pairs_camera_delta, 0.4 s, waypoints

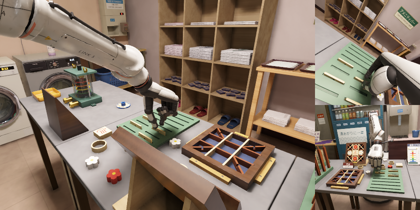R 5 70 740, 2 91 41, 77 -28 58, 1, tips 21 50 177, 23 83 178, 9 62 106, -14 58 94, -30 55 84. Base. Camera 416, -2 -92 -40

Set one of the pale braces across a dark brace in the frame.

position x=+1 y=+13 z=+6 grip=-1 thumb thumb_x=+0 thumb_y=+3 thumb_z=+0 index index_x=+0 index_y=-3 index_z=+0 middle middle_x=+0 middle_y=-1 middle_z=+0 ring ring_x=+0 ring_y=+0 ring_z=+0 little little_x=+0 little_y=+0 little_z=+0 | base forward=+0 left=+0 turn_left=+0.0
